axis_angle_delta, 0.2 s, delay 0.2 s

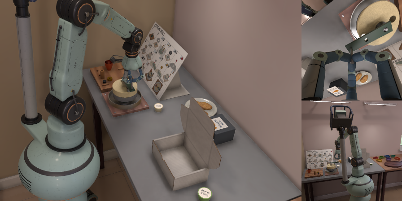R 365 62 196, 2 3 -100, 98 20 3, 2, tips 0 -9 132, 8 5 132, -8 5 132. Base. Camera -474 -962 1082, 55 58 -60, 74 -67 3

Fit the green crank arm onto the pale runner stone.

position: 0.0 0.0 -1.7; rotation: 0.61 -0.76 0.23 0.1; gripper: 1.1; thumb: 0.0 1.6 -1.4; index: -2.3 -1.4 -2.4; middle: 2.2 -1.2 -2.3
